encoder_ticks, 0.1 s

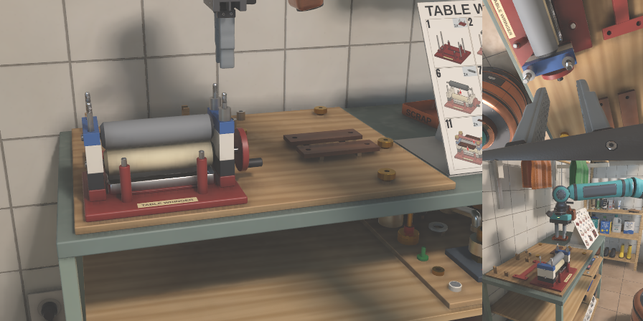R joints -23 16 78 0 85 123, 767 294 968, 0 0 -100, 98 -18 0, 32. Camera -106 592 1149, 88 -32 -35, -35 -94 -1
1791,2236,2940,2047,3014,3447,32

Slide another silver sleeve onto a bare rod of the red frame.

1828,2294,2884,2047,3011,3410,32
